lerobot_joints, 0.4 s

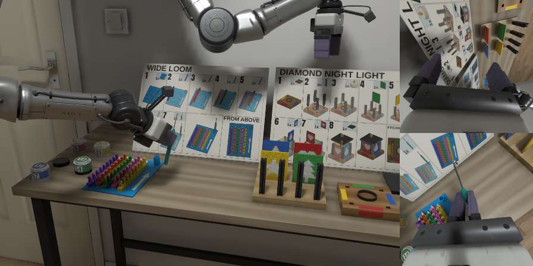R joints -24 19 -43 107 22 -30 146, 176 11 927, 33 69 -64, 90 -43 0, 10. L joints 34 -13 25 90 -21 -114 140, 555 277 1130, 4 -8 -100, -27 -96 6, 94. Torso joints 705. Base. Camera 552 -832 1300, -30 88 -36, 95 32 -1
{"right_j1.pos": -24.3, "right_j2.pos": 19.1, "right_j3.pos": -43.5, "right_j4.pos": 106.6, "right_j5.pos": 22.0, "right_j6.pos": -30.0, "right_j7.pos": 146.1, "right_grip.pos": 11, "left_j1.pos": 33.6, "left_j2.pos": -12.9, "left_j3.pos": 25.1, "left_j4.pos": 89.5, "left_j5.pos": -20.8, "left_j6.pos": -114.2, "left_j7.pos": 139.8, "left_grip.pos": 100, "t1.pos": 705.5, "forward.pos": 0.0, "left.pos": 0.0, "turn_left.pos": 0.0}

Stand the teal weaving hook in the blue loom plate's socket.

{"right_j1.pos": -25.7, "right_j2.pos": 20.5, "right_j3.pos": -44.7, "right_j4.pos": 104.7, "right_j5.pos": 24.2, "right_j6.pos": -20.7, "right_j7.pos": 145.4, "right_grip.pos": 0, "left_j1.pos": 33.5, "left_j2.pos": -13.0, "left_j3.pos": 25.1, "left_j4.pos": 89.5, "left_j5.pos": -20.8, "left_j6.pos": -114.1, "left_j7.pos": 139.9, "left_grip.pos": 100, "t1.pos": 705.9, "forward.pos": 0.0, "left.pos": 0.0, "turn_left.pos": 0.0}
